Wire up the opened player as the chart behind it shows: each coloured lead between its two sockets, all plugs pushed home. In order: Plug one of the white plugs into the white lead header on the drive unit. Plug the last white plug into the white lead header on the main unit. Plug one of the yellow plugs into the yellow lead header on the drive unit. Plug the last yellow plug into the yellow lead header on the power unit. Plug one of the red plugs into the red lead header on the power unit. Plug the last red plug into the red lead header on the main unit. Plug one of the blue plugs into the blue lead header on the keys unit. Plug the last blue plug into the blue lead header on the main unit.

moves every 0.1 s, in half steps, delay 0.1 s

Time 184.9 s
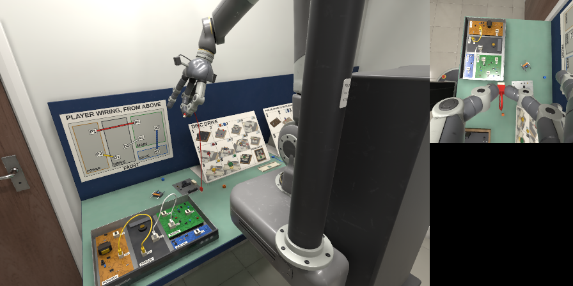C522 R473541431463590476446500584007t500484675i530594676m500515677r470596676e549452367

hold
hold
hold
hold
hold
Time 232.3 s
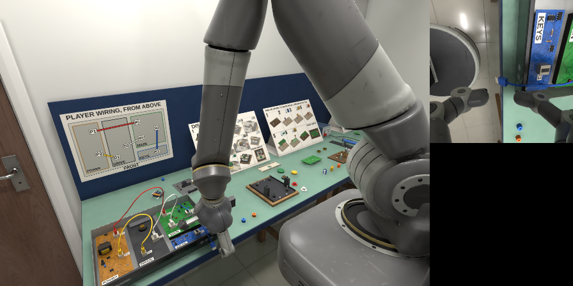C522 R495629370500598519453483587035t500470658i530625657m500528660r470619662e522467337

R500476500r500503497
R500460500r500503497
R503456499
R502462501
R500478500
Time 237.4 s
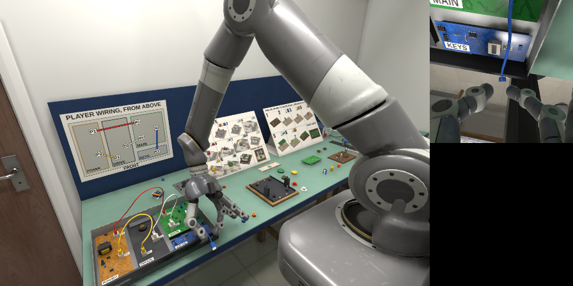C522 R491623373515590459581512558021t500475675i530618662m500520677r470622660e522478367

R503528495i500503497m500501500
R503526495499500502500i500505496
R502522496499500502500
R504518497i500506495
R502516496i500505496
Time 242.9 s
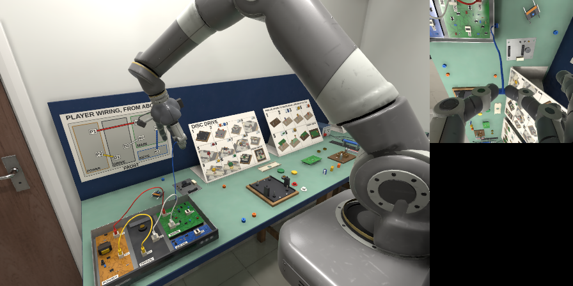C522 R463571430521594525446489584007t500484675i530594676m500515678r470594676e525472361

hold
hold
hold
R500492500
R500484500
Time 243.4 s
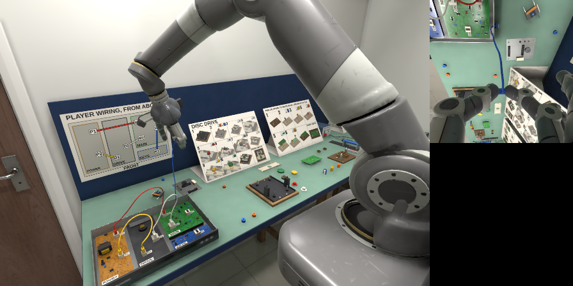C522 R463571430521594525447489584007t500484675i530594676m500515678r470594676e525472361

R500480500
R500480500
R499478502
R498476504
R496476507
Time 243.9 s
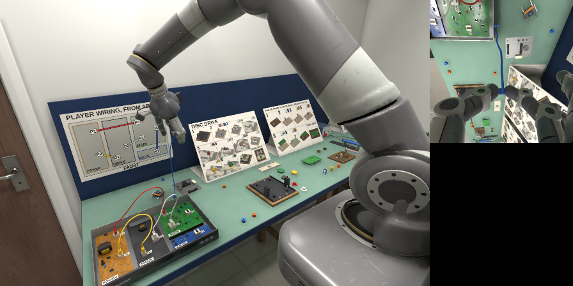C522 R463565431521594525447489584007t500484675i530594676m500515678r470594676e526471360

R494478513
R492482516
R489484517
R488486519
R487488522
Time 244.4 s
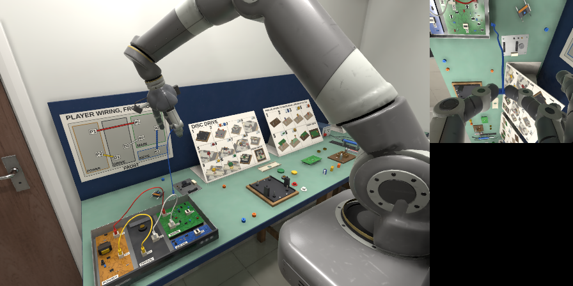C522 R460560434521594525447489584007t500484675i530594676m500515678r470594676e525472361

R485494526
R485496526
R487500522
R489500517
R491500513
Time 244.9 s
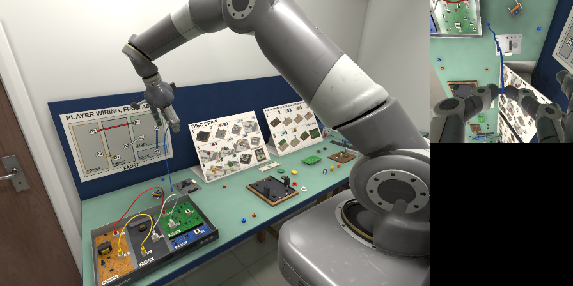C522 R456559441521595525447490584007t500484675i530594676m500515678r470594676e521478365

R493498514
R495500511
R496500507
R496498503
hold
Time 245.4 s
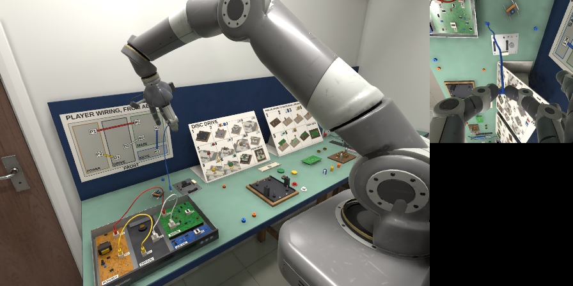C522 R455559444521594525447489584007t500484675i530594676m500515678r470594676e519480367

R500500500
hold
hold
R500500500
hold
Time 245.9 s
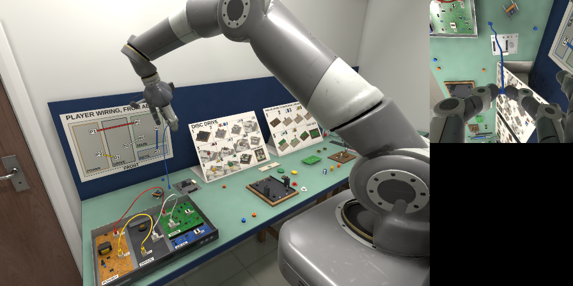C522 R455558444521594525447489584007t500484675i530594676m500515678r470594676e519481367

hold
hold
hold
hold
hold
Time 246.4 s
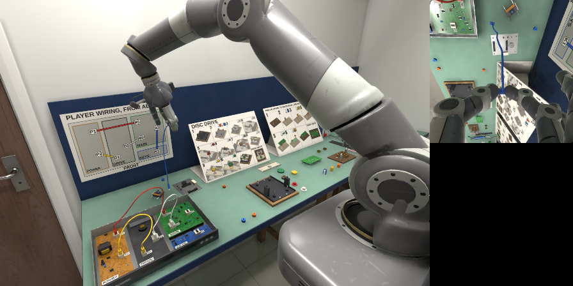C522 R455559444521594525447489584007t500484675i530594676m500515678r470594676e519481367

hold
hold
hold
hold
hold
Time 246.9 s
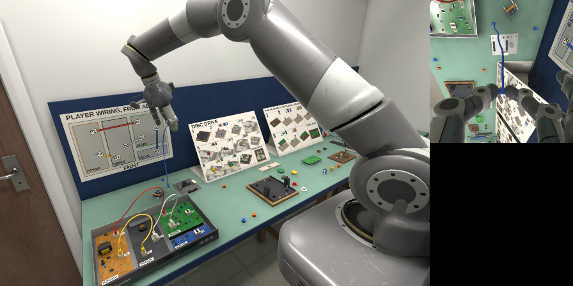C522 R455559444521594525447489584007t500484675i530594676m500515678r470594676e519481367

hold
hold
hold
hold
hold
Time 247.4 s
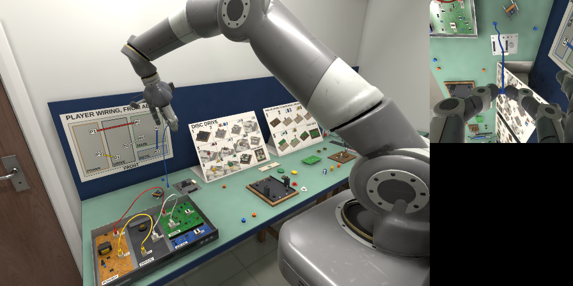C522 R455559444521594525447489584007t500484675i530594676m500515678r470594676e519481367

hold
hold
hold
hold
hold
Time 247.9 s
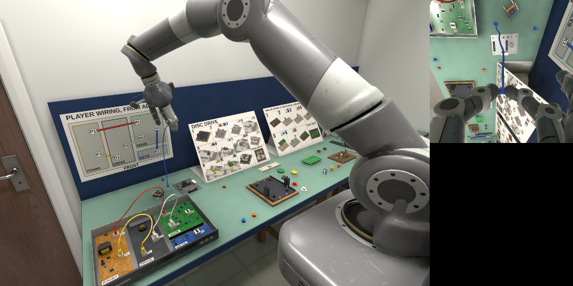C522 R455559444521594525447489584007t500484675i530594676m500515678r470594676e519481367

R499520502e502506510
R498542504
R498552504t500518492i500500501m500467482
R498548499499500502500
R510542485498500504500
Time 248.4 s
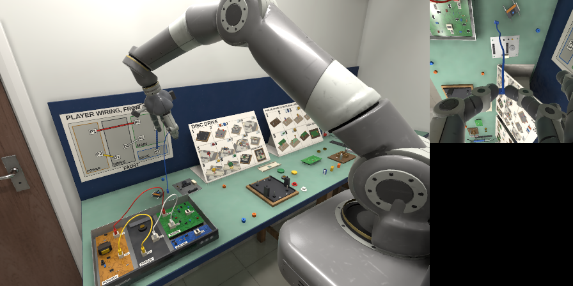C522 R454567444521594525447490584007t500484675i530595676m500515678r470594676e518483369

R522534469497498505500
R529522456496498509500
R533516447494500508500
R538520443494500508500
R539524441493498510500
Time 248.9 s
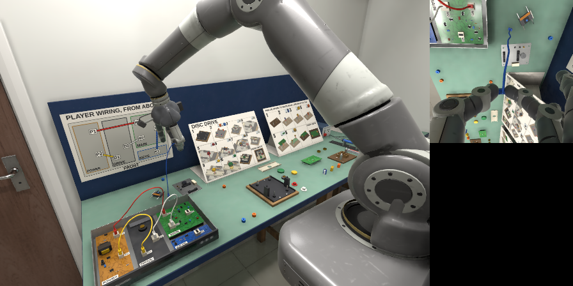C522 R461575433515596522447489584007t500484675i530595677m500515678r470594676e525475366

R539526439492498512500
R539530437492500512500
R539536437492500512500
R537538436492498512500
R536538437489500513500
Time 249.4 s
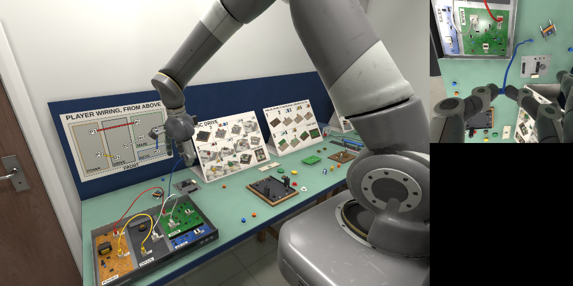C522 R471584416504599516447489584007t500484675i530595677m500515678r470594676e537465359

R532540440488500514500
R529546443487500516500
R524548443487500518500
R522550446485500517500
R520552447484502519500
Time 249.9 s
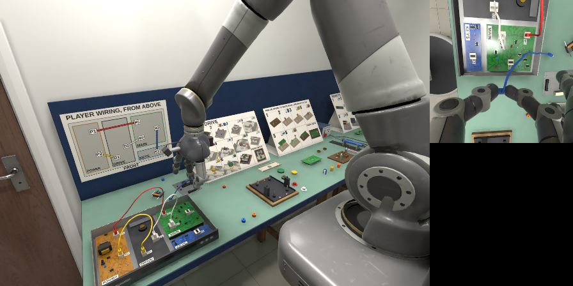C522 R479597399490599505448490585007t500484675i530595677m500515678r470594676e546461356

R516552450483502521500
R512552450486500520500
R505550455487500518500
R496548462487500516500
R492544471488500514500
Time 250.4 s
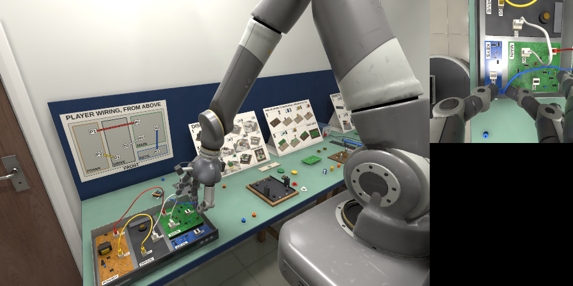C522 R481611386473596493450493586007t500484675i530595677m500515678r470594676e550463364

R492542480490500511500
R496540489
R499536497
R499520497
R500506500
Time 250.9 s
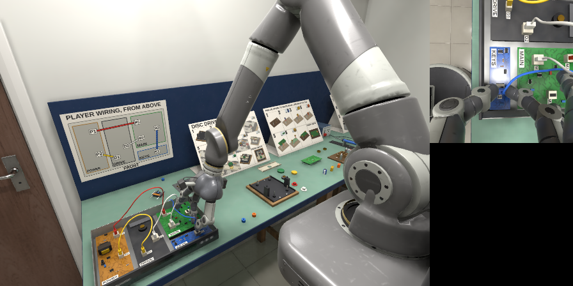C522 R480622382468594488450494587007t500484675i530595677m500515678r470594676e550470377

hold
Rt500520491m500469484
hold
hold
hold
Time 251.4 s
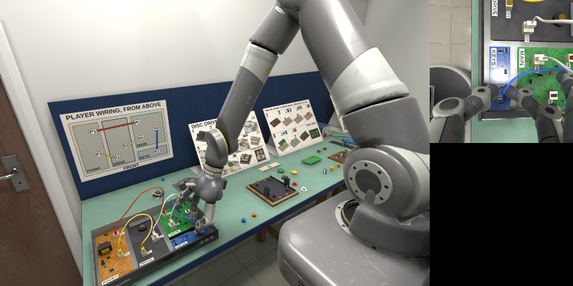C522 R480622382468594488450494587007t500484675i530595677m500515678r470594676e550471378

hold
hold
hold
hold
R501508498501500503500
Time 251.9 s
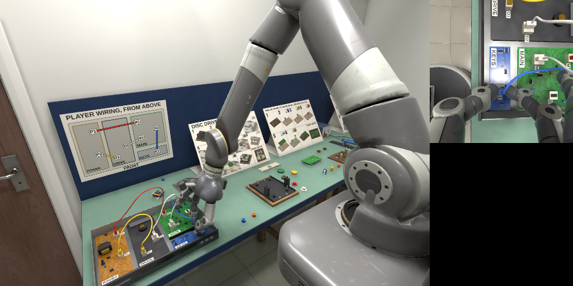C522 R480622382468594488450494587007t500484675i530595677m500515678r470594676e550471378

R501516498502498505500
R500516500
R501510503
R500508500
R502508501
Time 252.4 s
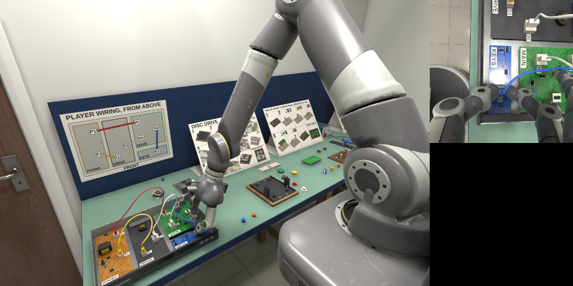C522 R480625382466593488450492586007t500484675i530595677m500515678r470594676e550473382

R502506501
R500506500
R500508500
R500510500
hold
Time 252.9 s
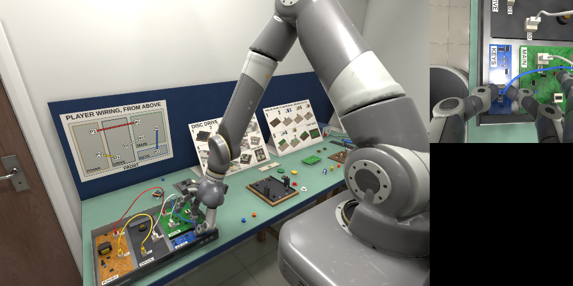C522 R480626382466593488450492586007t500484675i530595677m500515678r470594676e550474383

hold
hold
hold
R500510500
R500514500
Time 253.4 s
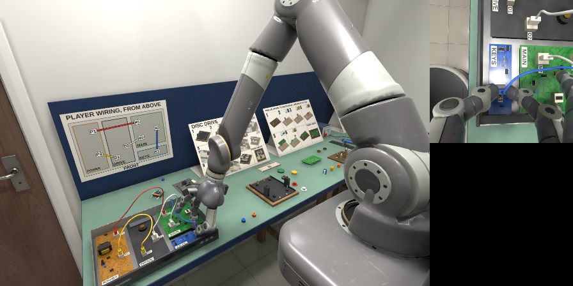C522 R480626382465593488450492586007t500484675i530595677m500515678r470594676e550475383

R500514500
R500512500
R500514500
hold
hold
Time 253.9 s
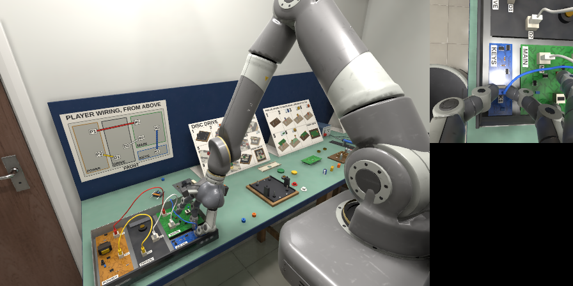C522 R480627382465593488450492586007t500485675i530595677m500515678r470594676e549476384

R500504500
R500496500
hold
hold
R500498500
Rt500515494m500476489
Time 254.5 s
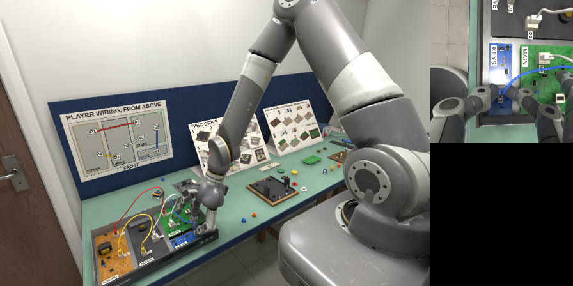C522 R480627382466593488450492586007t500484675i530595677m500515678r470594676e549475384

R500498500t500505498m500491497
Rt500499500m500501500
Rt500498500m500502500
Rt500497500m500503500
hold
Ri500504498r500504498
Rt500499500i500510495r500510495
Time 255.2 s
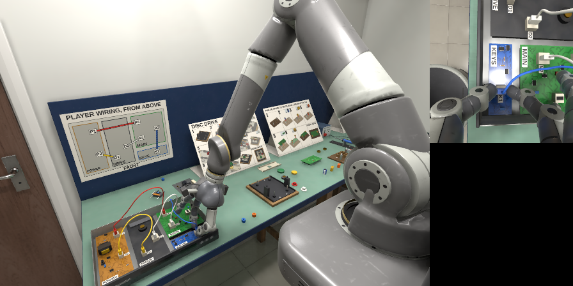C522 R480627382466593488450492586015t500480676i530595677m500519678r470594676e550475384

hold
R501496498t500499500
R501492498t500503500i500522484m500495499r500523485
Rt500504500m500494499
Rm500494500
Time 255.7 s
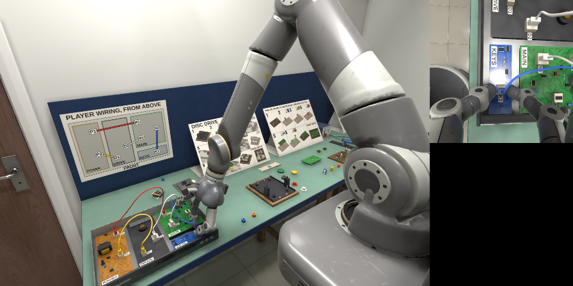C522 R480626382466593488450492586013t500481676i530614665m500517678r470616664e550474383

Rt500501501m500500499
Rt500506497i500499501m500488495r500499500
Rt500514494i500495505m500477489r500496504
Rt500520491i500492506m500468484r500493506
Rt500518491i500492506r500492506
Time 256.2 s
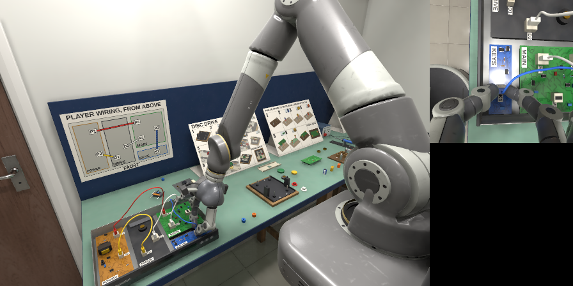C522 R480626382466593488450492586008t500484675i530621660m500515678r470621660e550474383

Rt500519491i500492506r500492506
Ri500492505r500492506
Ri500492505r500492505
Ri500492505r500492505
Ri500492505r500493505
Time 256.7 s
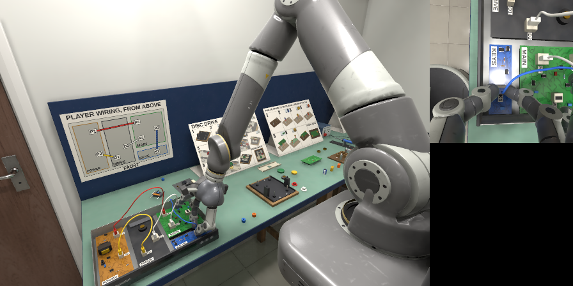C522 R480626382466593488450492586007t500484675i530608669m500515678r470608670e550474383

Ri500492505r500492504
R500504500i500492504r500496502
R500508500r500500499
R502510501i500496502r500497501
R502514501
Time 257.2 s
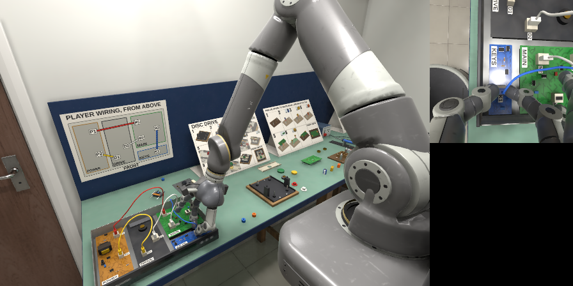C522 R480626382466593488450492586007t500485675i530597675m500515678r470602673e550474383

Ri500498501r500494503
hold
hold
R500504500
R500500500t500513494m500476489r500499500
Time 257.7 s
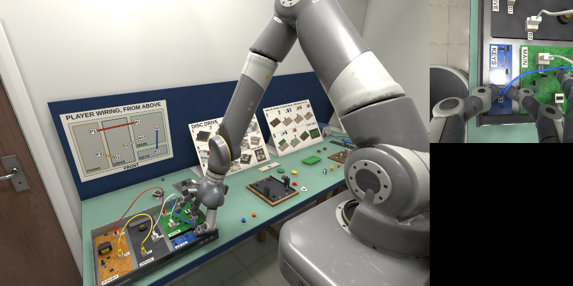C522 R480626382465593488450492586007t500485674i530595676m500515677r470596676e550475384

R500500500t500505498m500491497r500499500
R499498502t500499500m500501500r500501500
R501484503t500498500m500502500
R502466505t500501500m500500499
R512450513t500500499m500501500
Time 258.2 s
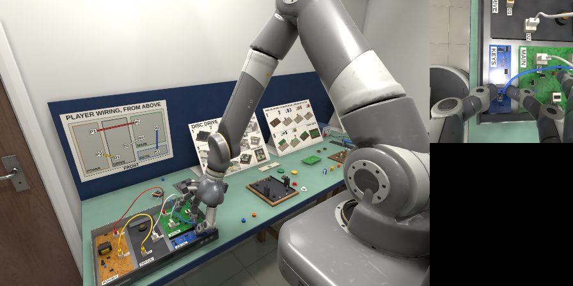C522 R480624382466593488450492586011t500483675i530595676m500517678r470596676e551474382

R521442520t500495500i500512493m500504500r500511493
R521448521t500492501i500517491m500507501r500516491
R516462517t500492501i500517490r500516490
R509480509i500516489r500516489
Ri500513490r500513490
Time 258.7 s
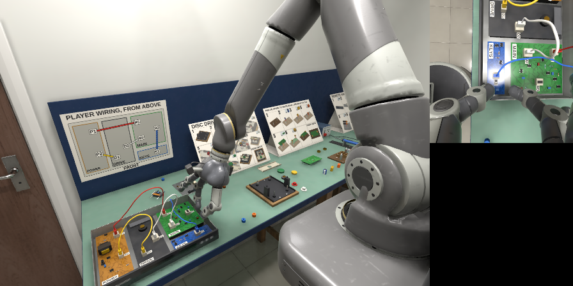C522 R485611387466593489450492586023t500476675i530612667m500523678r470612667e560465373

R500500500i500510492m500501500
Rr500505496
R498500504501498498500
R489498517506490496500
R478496536511480492500i500501499m500499500
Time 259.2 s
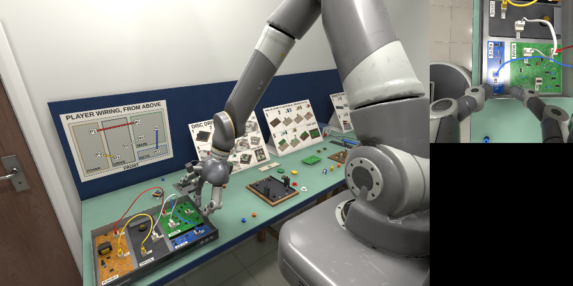C522 R484611387467594489448492585026t500474676i530624658m500524678r470624658e560465372

R468494555516470486500r500501499
R461492570521462484500
R456492574522456482500t500501500
R456494574522454482500
R454498569521454484500
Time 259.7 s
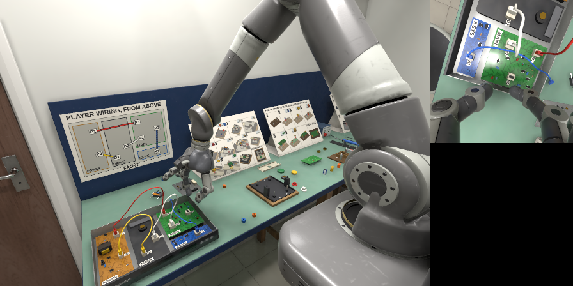C522 R475609404482598496422488561025t500475676i530624657m500523678r470623658e547468373

R453504562522454487500t500499500m500499499
R452510552524454492500t500501500m500499500
R453514546524452496500
R451516540525452499500
R452516538526452497500t500499500
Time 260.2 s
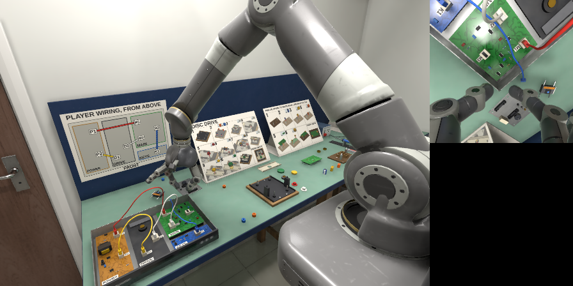C522 R462611420489599510402488518023t500476675i530624657m500522678r470623658e535476377

R453518537526454497500t500502499i500498501m500495498r500500499
R454522533524458496500t500501500i500501500m500499500r500502498
R462534523517470497500r500503497
R470546510510484498500t500500501m500502501r500503497e468534511
R479548503504494500500r500504496
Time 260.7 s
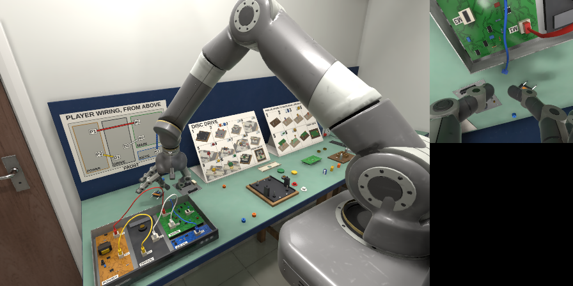C522 R450618429487596524402491480021t500476675i530625656m500521678r470622660e525484378

R483542498r500505496
R490524497r500503497
R498508499r500503497
Rr500501499
hold
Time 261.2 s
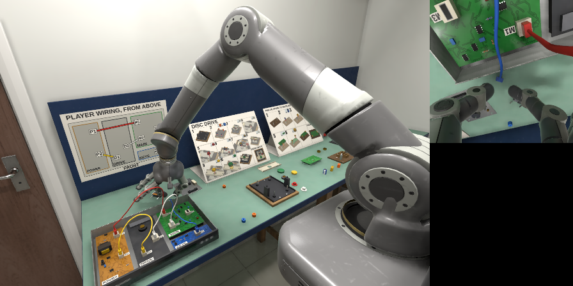C522 R447626429486596525403492479022t500476676i530625656m500521678r470624657e520490380

R498502499
R500514500
R501526503
R499528502
R499524502
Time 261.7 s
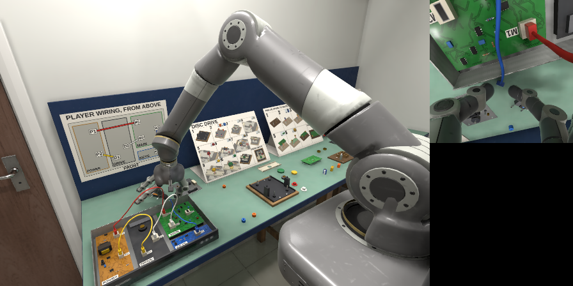C522 R447630429486596525403491479022t500476676i530625656m500521678r470625657e519492381

R499520502
R499516502
R499510502
hold
hold
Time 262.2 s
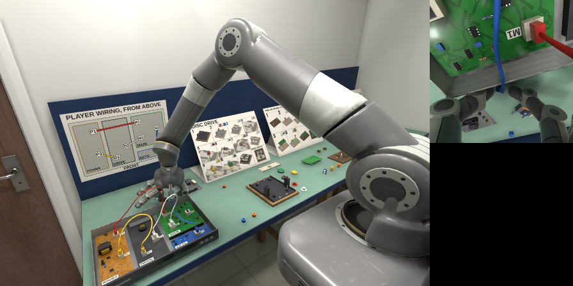C522 R447634430486596525403492479021t500477676i530625656m500521678r470625657e516495382

Rt500504500m500496500
Rt500505500m500495500
Rt500505500m500495500
Rt500505500m500495500
Rt500502500m500495500
Rt500502499i500498502m500496498r500499501
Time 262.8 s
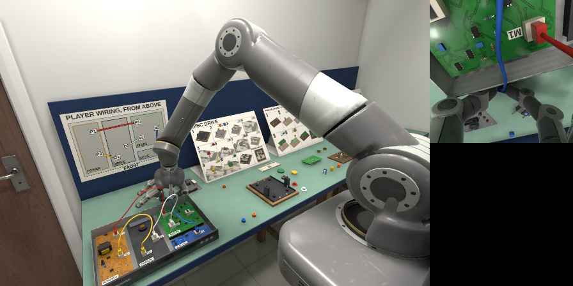C522 R447634430486596525403492479013t500481676i530625656m500517679r470625657e517495382

Rt500505498i500494506m500492496r500494505
Ri500493506m500491496r500493506
Rt500506498i500492506r500492506
Ri500492506r500492506
Ri500492506r500492506
